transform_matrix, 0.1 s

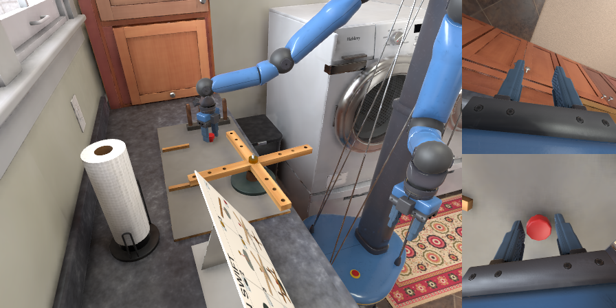R 663 -281 37, -1 0 -100, -83 -56 0, 48. L 301 421 70, 4 4 -100, -22 98 3, 45. Base. Camera 860 797 683, -21 -80 -56, -96 28 -4
right matrix: 0.562 -0.827 -0.006 0.663 -0.827 -0.562 0.003 -0.281 -0.006 0.004 -1.000 0.037; gripper: 0.048
left matrix: -0.975 -0.220 0.036 0.301 -0.218 0.975 0.035 0.421 -0.043 0.026 -0.999 0.070; gripper: 0.045
base: 0.000 0.000 0.000

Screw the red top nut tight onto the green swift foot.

right matrix: 0.562 -0.827 -0.005 0.663 -0.827 -0.562 0.002 -0.281 -0.005 0.002 -1.000 0.036; gripper: 0.045
